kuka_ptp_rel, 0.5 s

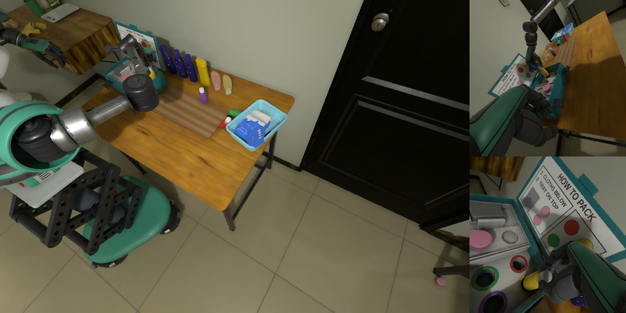R joints 96 25 -87 81 65 -56 33, 640 7 847, 1 1 -100, 87 49 1, 15, tips 15 31 124, 23 60 125, 6 62 126, -10 43 56, -22 42 51. L joints 50 111 -45 115 147 -53 -70, 415 349 922, 9 -14 -99, -49 86 -17, 22, tips 15 -29 125, 21 -65 125, 4 -65 126, -13 -66 122, -28 -68 109. Torso joints 169. Base. Camera 31 -874 1528, 42 30 -86, 47 -88 -7

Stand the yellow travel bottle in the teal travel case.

R: PTP_REL {A1 -0.15, A2 -0.11, A3 -0.06, A4 -0.19, A5 -0.10, A6 0.16, A7 -0.02}
R: GRIP(0.0)
R: SET_thumb({thumb_x 0.5, thumb_y 2.7, thumb_z -1.1})
R: SET_index({index_x 0.0, index_y -0.7, index_z -1.1})
L: PTP_REL {A1 -0.04, A2 -0.05, A3 0.03, A4 -0.04, A5 -0.04, A6 -0.01, A7 0.03}
L: GRIP(22.0)
